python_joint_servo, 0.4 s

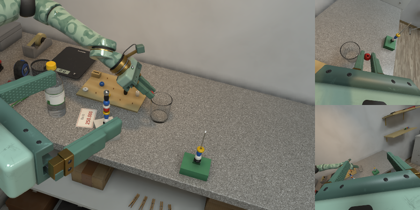R joints 65 66 -1 140 -118 77 16, 373 -215 1447, 80 60 -7, 60 -80 -3, 110. L joints 97 57 -108 100 -136 36 37, 611 268 1064, 72 -26 -64, -34 -94 0, 19. Torso joints 400. Base. Camera 375 -514 1699, 25 73 -64, 97 -23 11
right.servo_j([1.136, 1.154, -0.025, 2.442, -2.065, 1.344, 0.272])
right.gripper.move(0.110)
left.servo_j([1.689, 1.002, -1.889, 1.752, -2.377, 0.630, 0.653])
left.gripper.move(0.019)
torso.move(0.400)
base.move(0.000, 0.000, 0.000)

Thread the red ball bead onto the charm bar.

right.servo_j([1.145, 1.154, -0.029, 2.438, -2.061, 1.347, 0.270])
left.servo_j([1.693, 0.729, -1.828, 1.662, -2.537, 0.859, 0.842])
left.gripper.move(0.009)
torso.move(0.398)
base.move(0.000, 0.000, -0.001)
